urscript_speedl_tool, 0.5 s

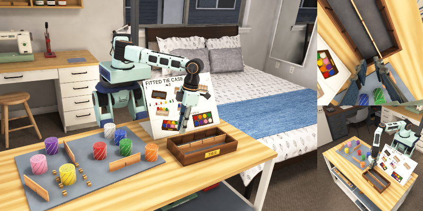R 126 568 1010, -12 99 -6, 24 -3 -97, 22. Base. Camera 1474, 2 42 91, 100 -4 0

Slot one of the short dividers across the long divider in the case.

speedl(in_tool([-0.235, -0.023, 0.034, 0.05, 0.05, 0.57]), a=5)
rq_move(214)
set_base([0.000, 0.000, 0.000])
